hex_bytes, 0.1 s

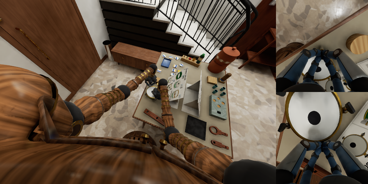R 217 941 473, 0 100 0, 79 0 -61, 10, tips 0 -15 178, 13 1 179, 2 15 178, -12 -1 178. L 145 940 653, 0 100 0, 17 0 99, 6, tips 0 13 179, 14 -2 179, 1 -13 179, -13 2 179. Base. Camera 1018, 0 86 50, 100 0 0

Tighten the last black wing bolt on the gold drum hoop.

7FB7FB7FC7FB8127E5F1C8007E680782780D80D8078218077DD7F980F8008008008018067E8F7580081D8098277F380D8077D980D7DE80E80E800800800
